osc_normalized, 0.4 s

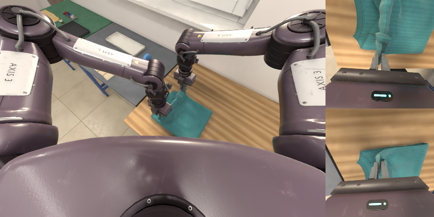R 524 -107 121, -6 -9 -99, -57 -81 11, 8. L 346 18 120, -6 -9 -99, -57 -81 11, 7. Base. Camera 118 2 665, 44 2 -90, 4 -100 0

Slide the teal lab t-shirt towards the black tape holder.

[0.070, 0.097, -0.183, -0.065, 0.039, 0.000, 0.87, 0.073, 0.087, -0.182, -0.057, 0.051, -0.002, 0.92, 0.000, 0.000, 0.000]
